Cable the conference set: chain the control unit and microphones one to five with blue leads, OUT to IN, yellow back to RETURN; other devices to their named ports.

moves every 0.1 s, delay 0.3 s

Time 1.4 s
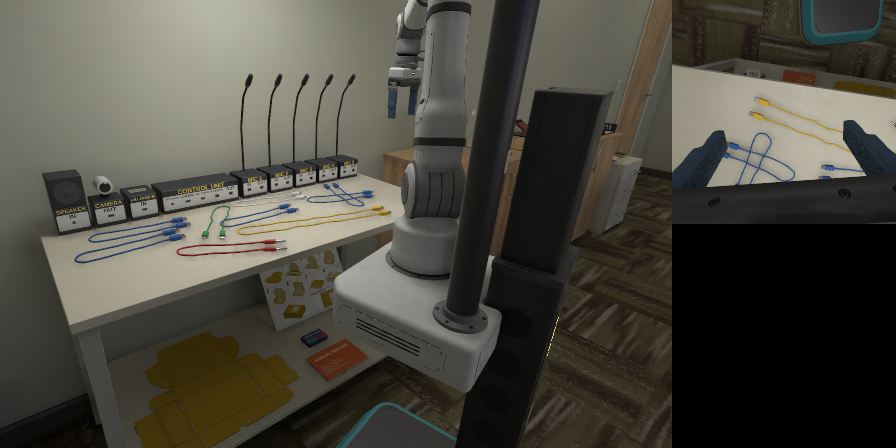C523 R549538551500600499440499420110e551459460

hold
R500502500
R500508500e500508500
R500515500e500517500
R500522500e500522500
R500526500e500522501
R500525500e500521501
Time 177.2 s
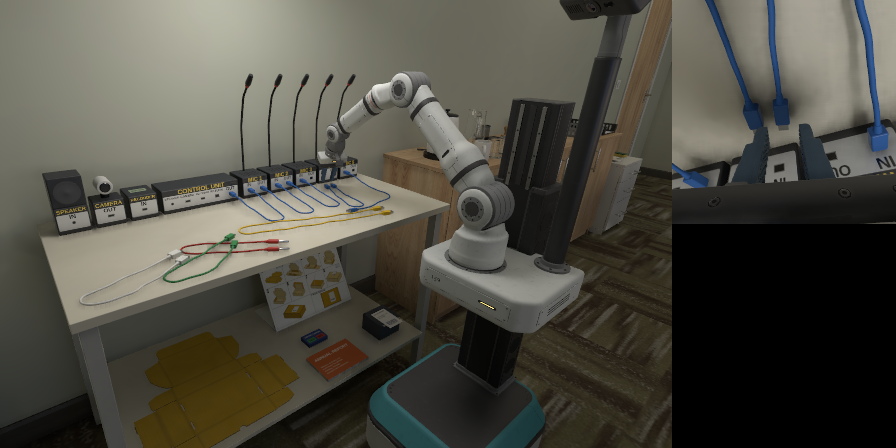C523 R494619645484591539408500462028e554520558

R500502500
R500500500
hold
R500500500500500500472
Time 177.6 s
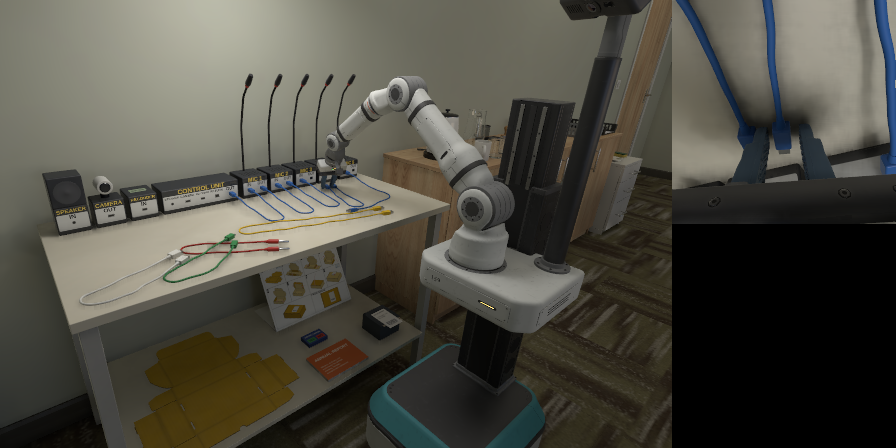C523 R494624645484591539408500462028e553522559

hold
hold
hold
hold
hold
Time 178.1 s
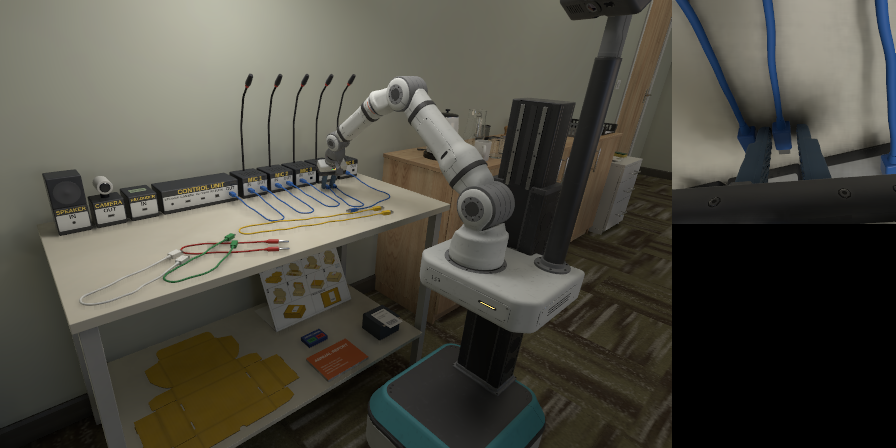C523 R494624645484591539408500462016e553522559

R500498500
R500489500
R499477499500499500500
R496468493500492500500
R491468487500485500500
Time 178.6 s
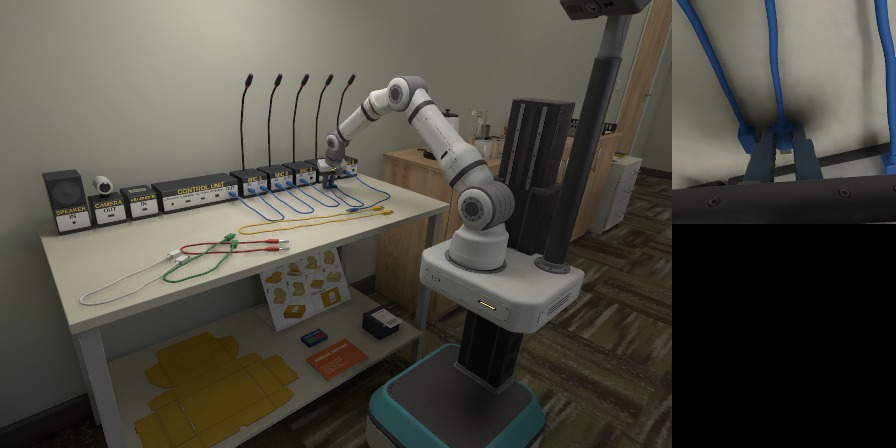C523 R494622645484591539408500462015e554521559

R485485489500481500500
R480506495500481500500
R482516504499488500500
R488514508500495500500
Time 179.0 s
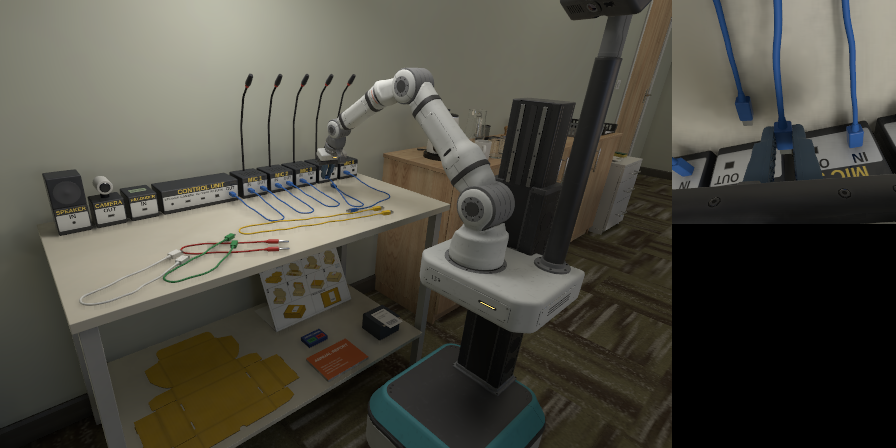C523 R491611641477590536416500445015e556516555

R494508506
hold
hold
hold
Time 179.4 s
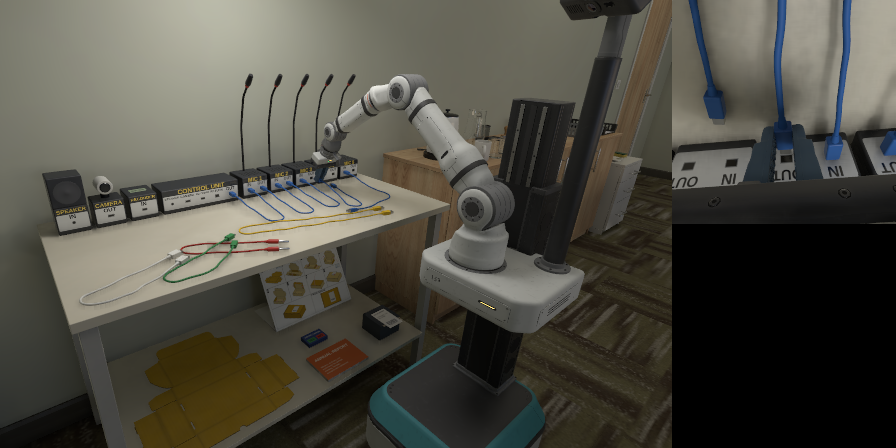C523 R485617643473591533423500436015e553521559

R498500505
R495500509
R494501510
R494500508
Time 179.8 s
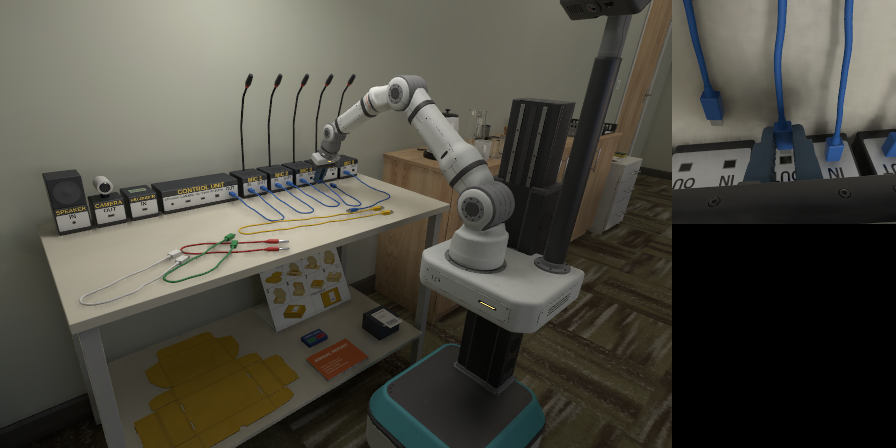C523 R485617644473591533423500436015e553522559

R495499506
R496500505
R497500503
hold
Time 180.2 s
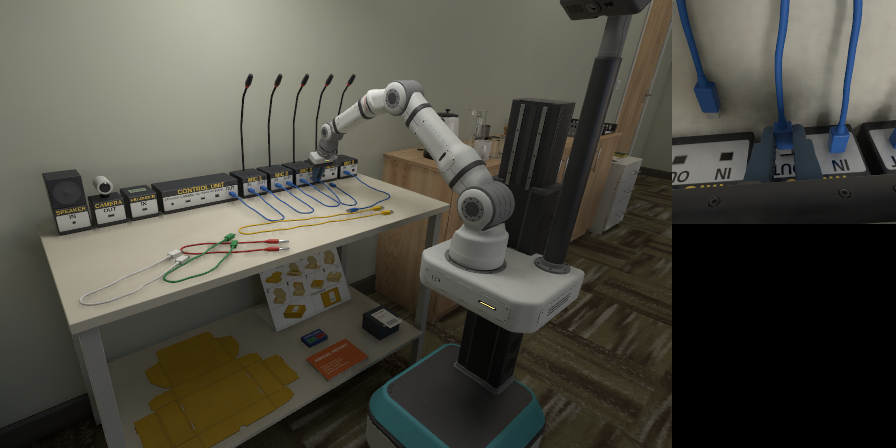C523 R482617647473591533423500436015e551526561

hold
hold
hold
R497499504
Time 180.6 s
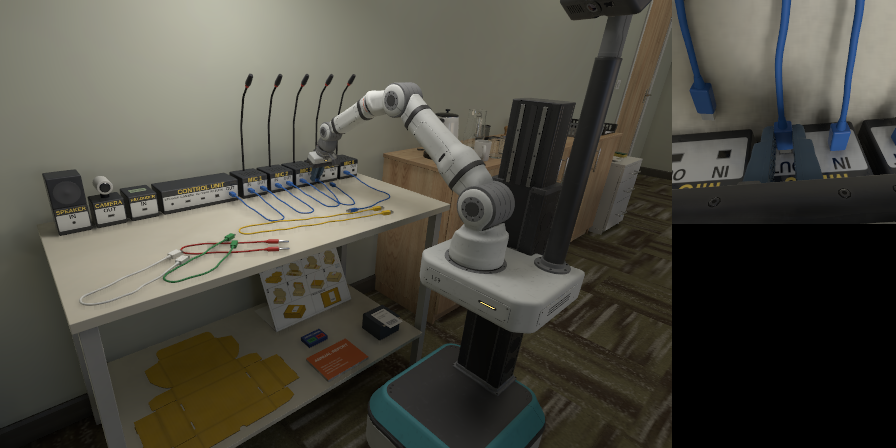C523 R482617648473591532423500436015e551526562

R495499506501500501500
R494500508
R494500508502500502500
R493500509503500503500
R494499508
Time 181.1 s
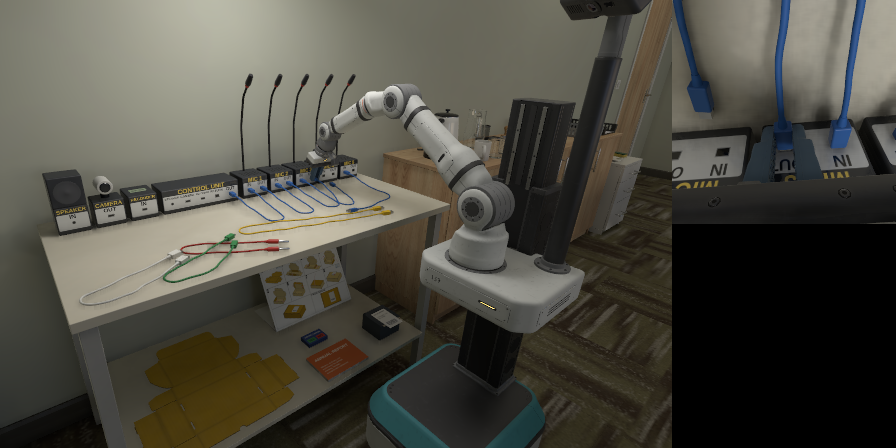C523 R481617649473591532423500436015e550528563

hold
hold
R496499506
R498499503502501501500
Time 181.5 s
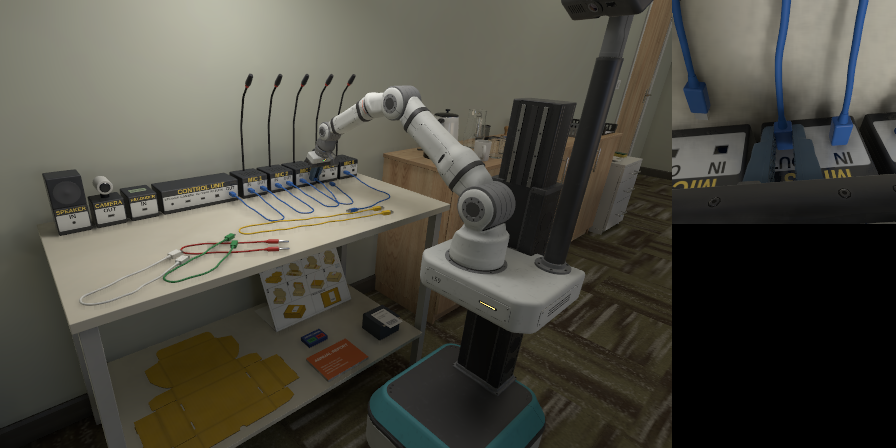C523 R480617649473591532423500436015e550529563

R499499501501501500500
R501499499500500500500
hold
hold
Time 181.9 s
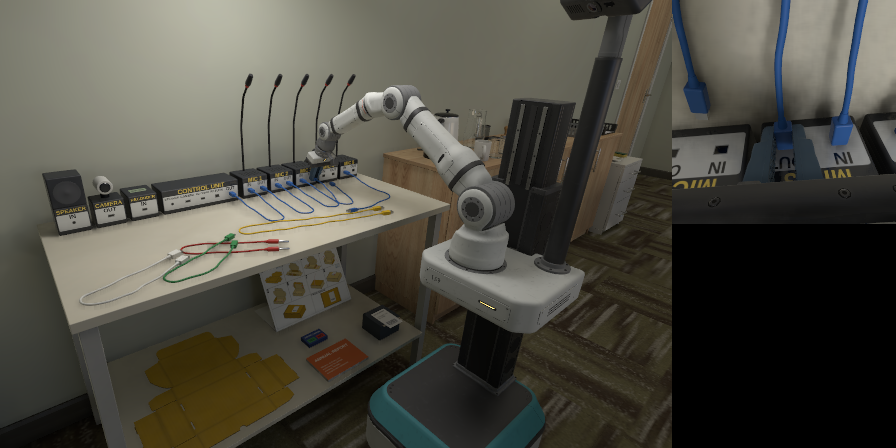C523 R480617649473591533423500436015e550528563

R501499498500500500513
hold
hold
R501499499
hold
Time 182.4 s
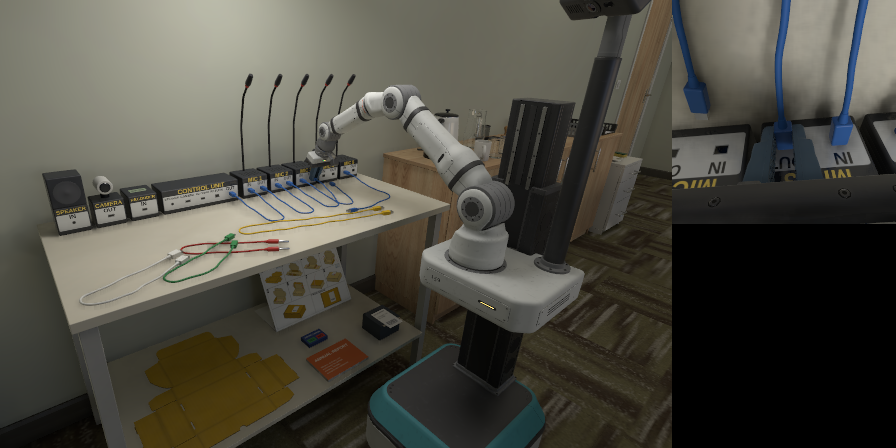C523 R480617649473590533423500436017e550528563

hold
hold
hold
R503491497500501500504
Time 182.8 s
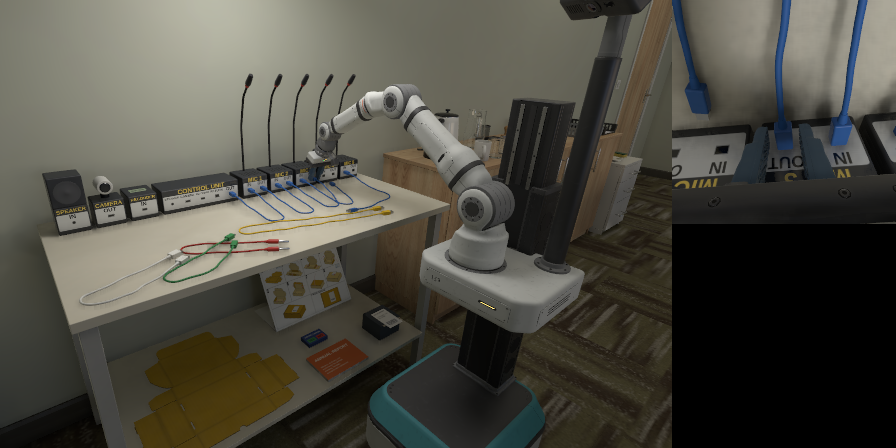C523 R480617649473590533423500436028e550528563

R509482495500502500500
R520477499500505500500
R530479506499510500500
R536487513499513500500
R536495516500514500500
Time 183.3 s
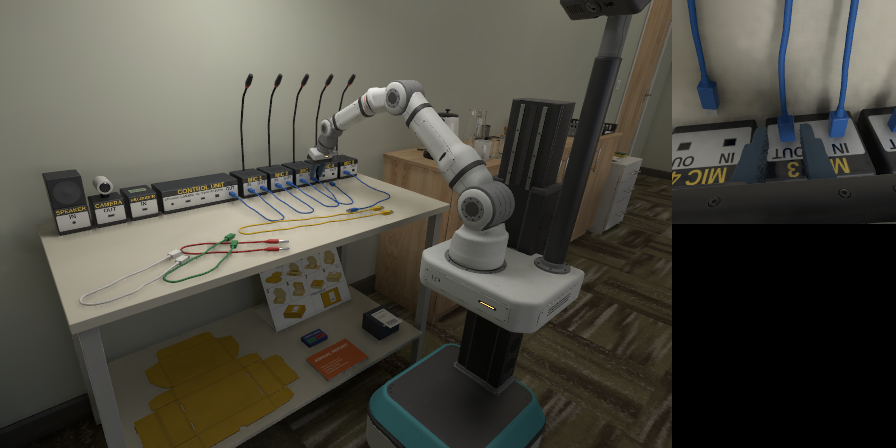C523 R485611648474590534421500439032e553523560

R527504514500511499500
R516508509500506499500
R507507503500503500500
hold
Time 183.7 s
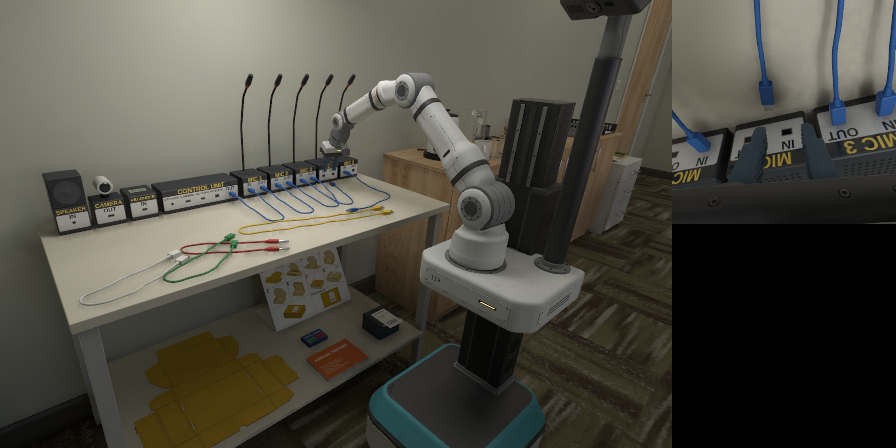C523 R499608655481591538410500456032e559520561

R500499500
hold
R499502500
R499511500500499500500
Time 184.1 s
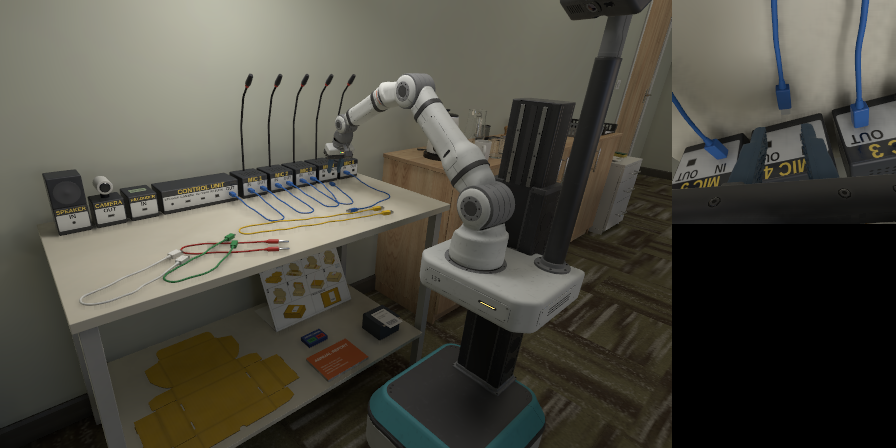C523 R500609655481591538410500457032e559520562

R499521500500498500500
R500525500
R500522500
R500519500
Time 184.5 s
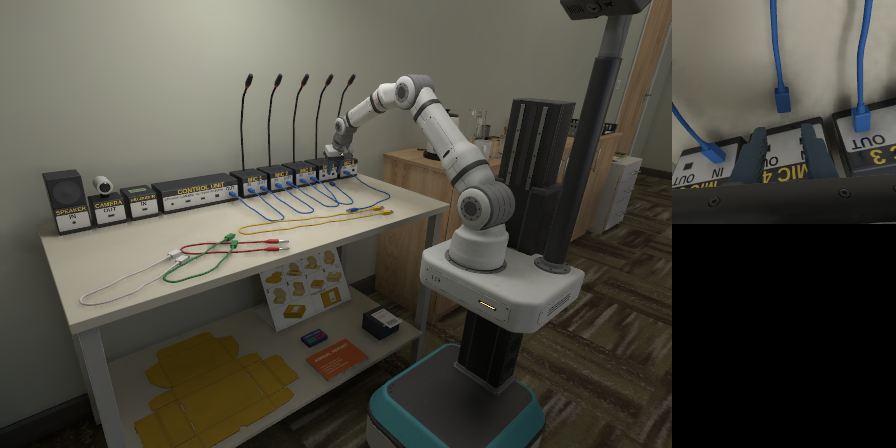C523 R500616656481591538410500456032e558522563

R500516500
R500510500
hold
hold
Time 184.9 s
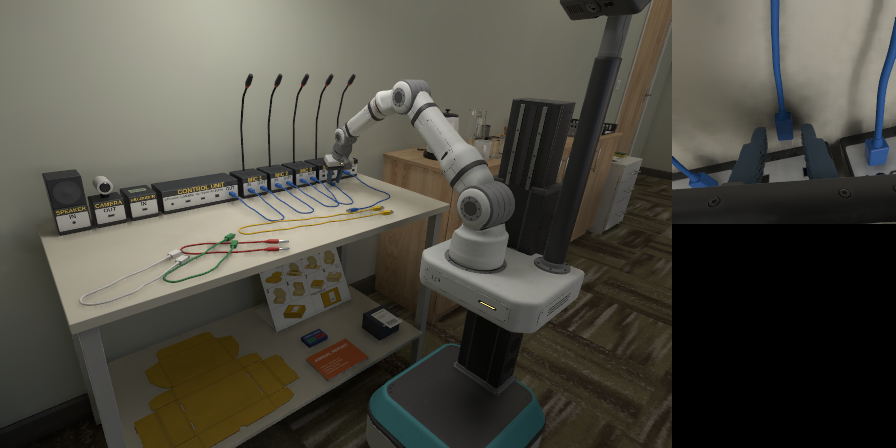C523 R500623656481591538410500456032e557525565

R500499499500500499468
hold
hold
hold
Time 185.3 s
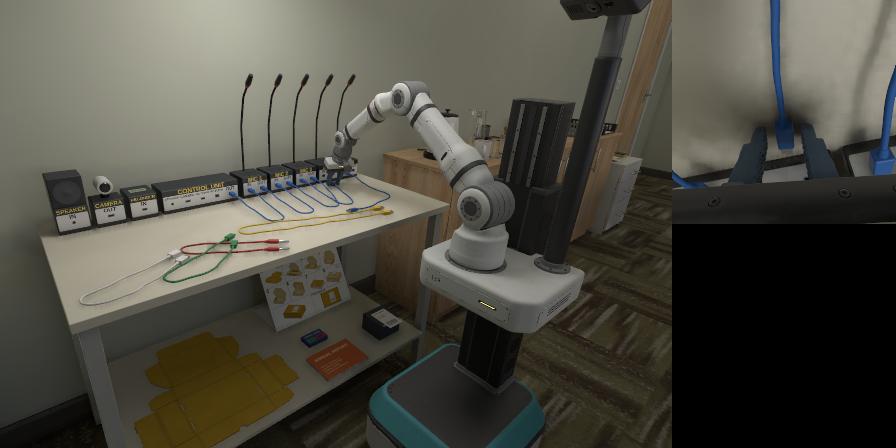C523 R500624655482591538410500456026e557525565

hold
R500500500
R500499500
R501490499
R502479496500499500500
R504469490500494500500
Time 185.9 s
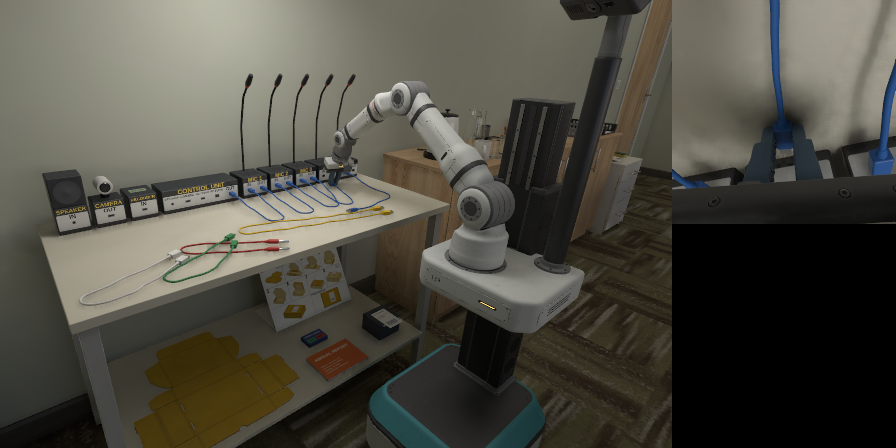C523 R500623655482591538410500456015e557525565

R504467487500489500500
R498484491500486500500
R492506498500485500500
R489518505500490500500
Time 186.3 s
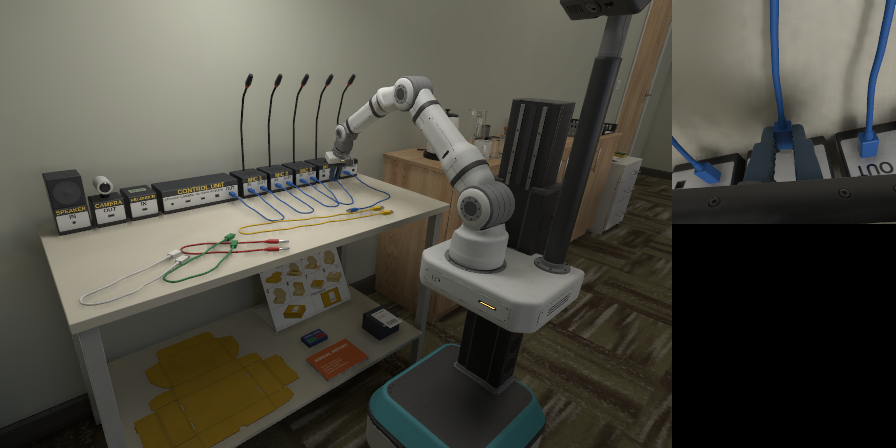C523 R501612652478591536414500448015e560518561

R491514508
R495507505
R498502502
hold
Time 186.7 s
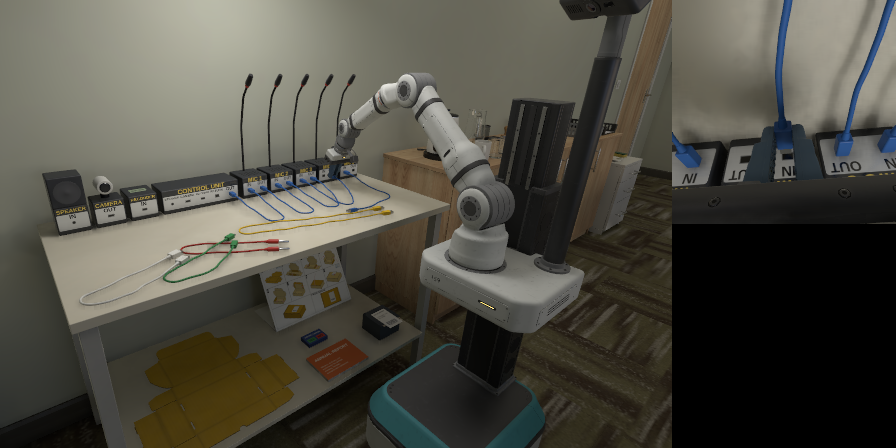C523 R498616653473591533423500436015e559522564

hold
R497500505
R495500509
R494501509
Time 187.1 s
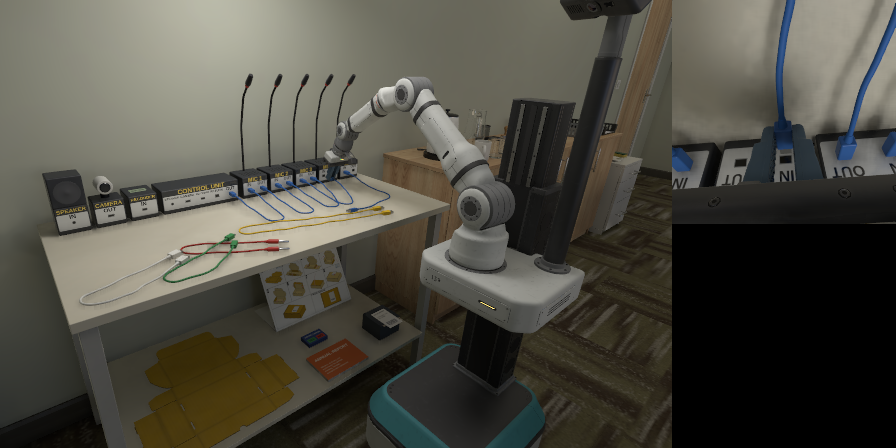C523 R497617653473591533423500436015e559522564

R495500508
R495499506
R496499506
R498500503
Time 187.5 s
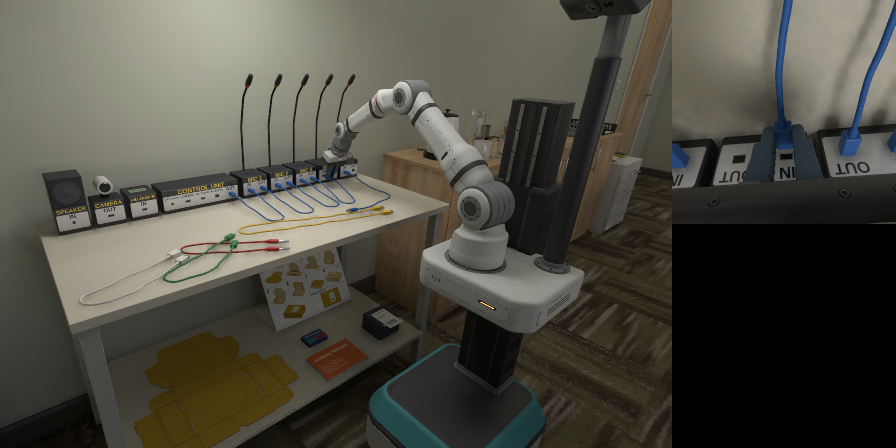C523 R495617656473591533423500436015e557526566

hold
hold
R497500503
R496500505501499501500
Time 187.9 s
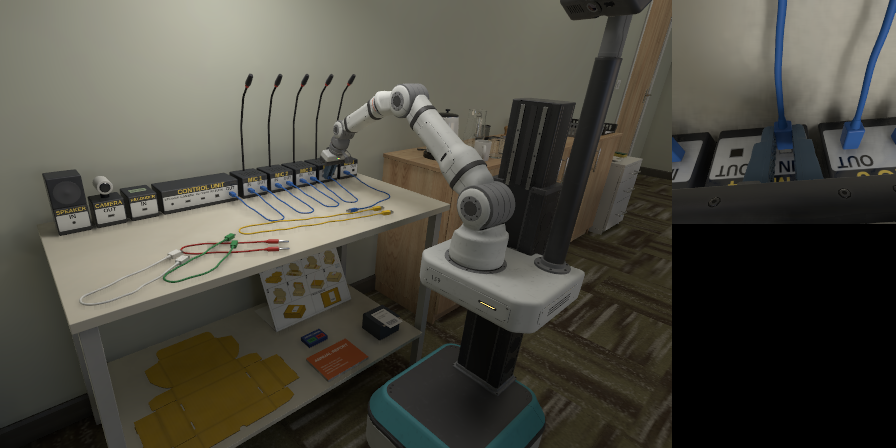C523 R494617658473591533423500436015e557527567

R495500507
R494500508502500502500
R493500509
R493500509503500502500
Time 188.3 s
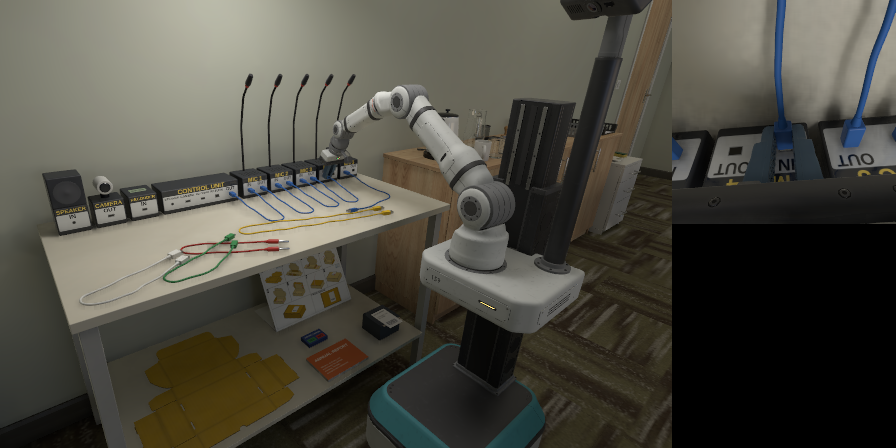C523 R493617659473591532423500436015e556529568

R493500508
hold
hold
R495500506502500502500
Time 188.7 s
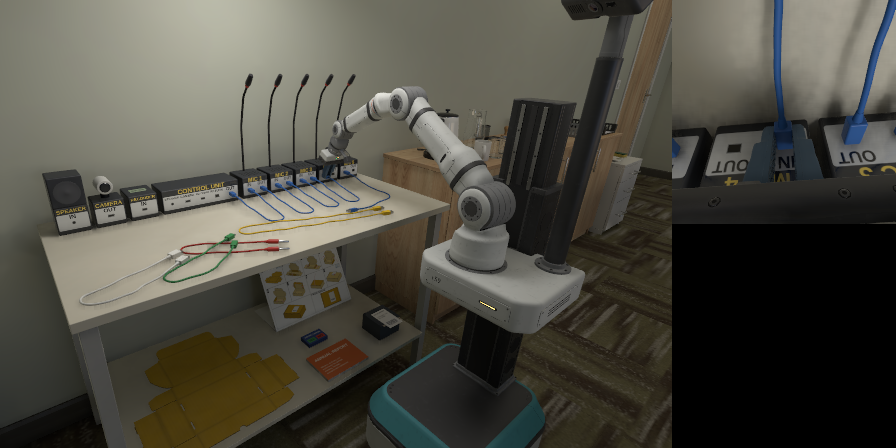C523 R493617660473591533423500436015e556530568

R497500503501500501500
R499500501
R500500499500500500500
R501500499
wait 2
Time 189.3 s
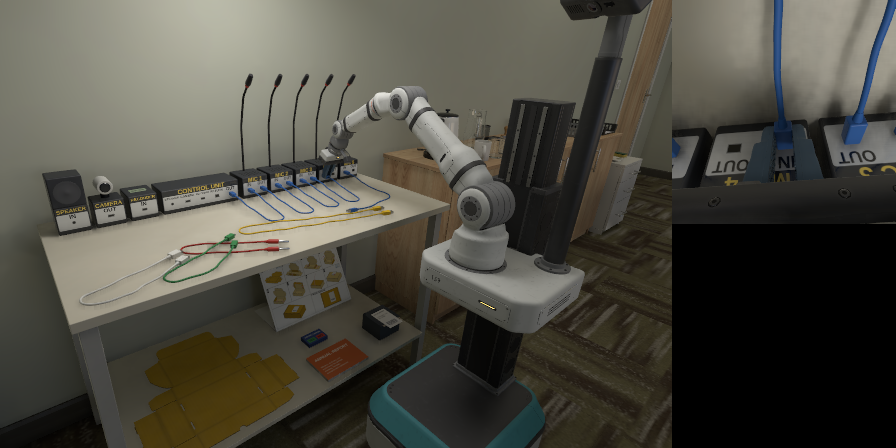C523 R493617660473590533423500436015e556529568

R501500499500500500513
hold
hold
hold
hold
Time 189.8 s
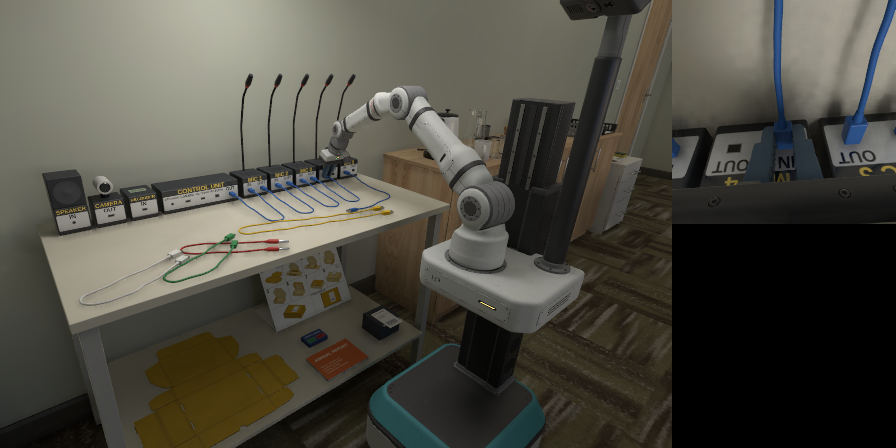C523 R493617660473590533423500436017e556529568

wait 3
R503490494500499500503
R507480487500497500500
R511476474500490500500
R514482462499483499500
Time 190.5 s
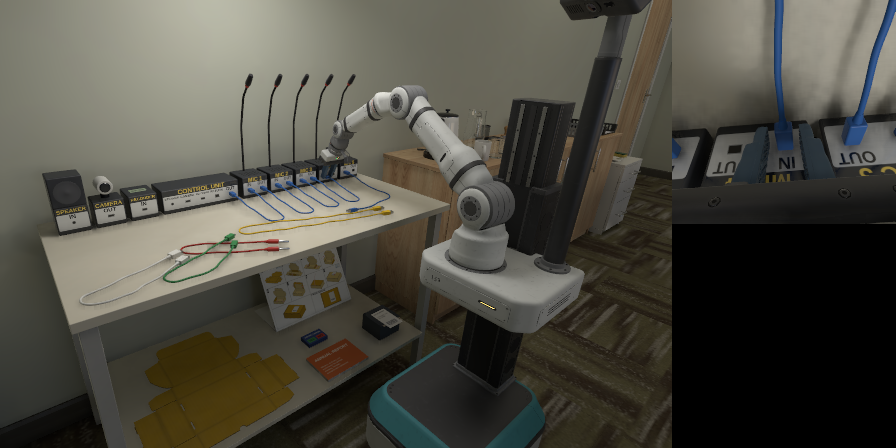C523 R493617659473591532423500436028e557527567

R515490453500477499500
R514496449500473500500
R514500448500471500500
R514501448500470500500
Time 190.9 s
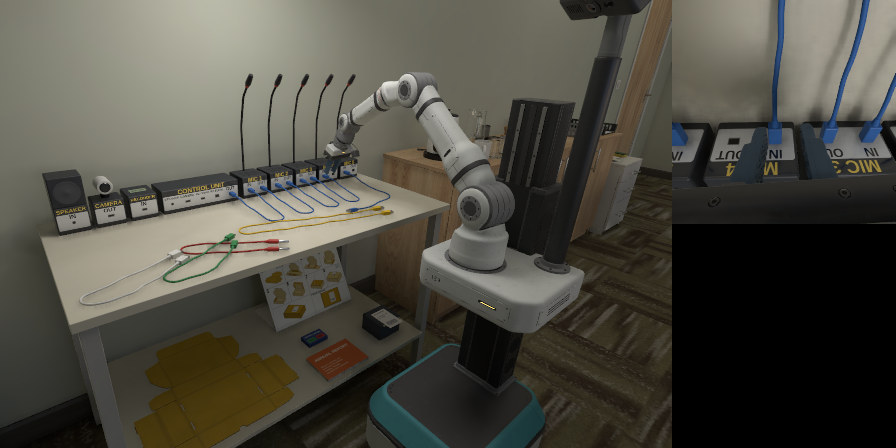C523 R498608647468591527436500423031e564514558

R514501447499470499500
R514500447499470499500
R514500447499470499500
R514500447499470500500
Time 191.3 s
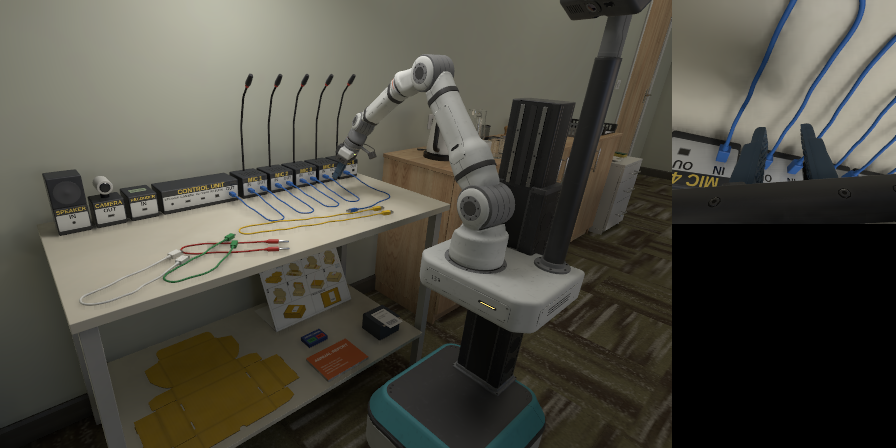C523 R506608621459591509479500402031e571504549

R514501447500470500500
R514501447500470500500
R514502448500471499500
R513505453499473499500
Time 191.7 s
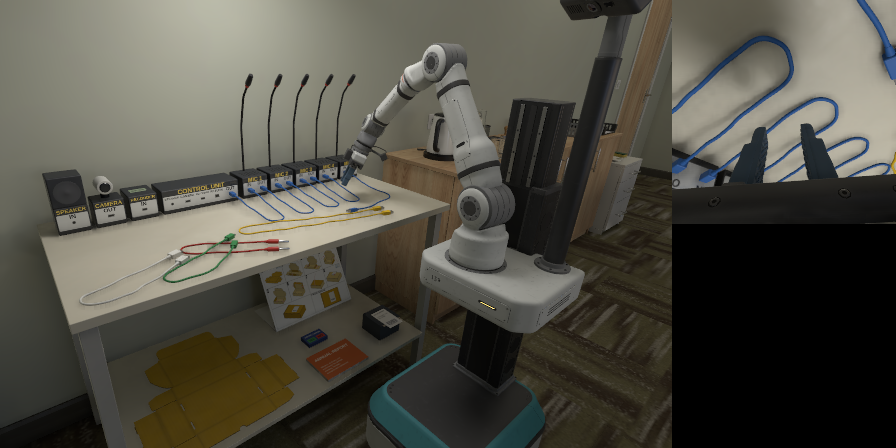C523 R512608602458591493518500402031e576498541

R509511466499481499500
R504514482499490500500
R501510493499496500500
hold
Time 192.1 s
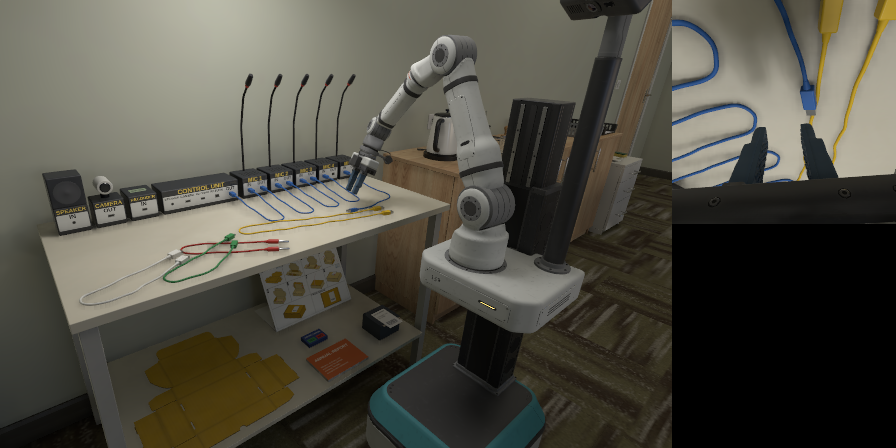C523 R518609581465591477555500417031e577495535

R500500500
hold
hold
R501502500496499497500
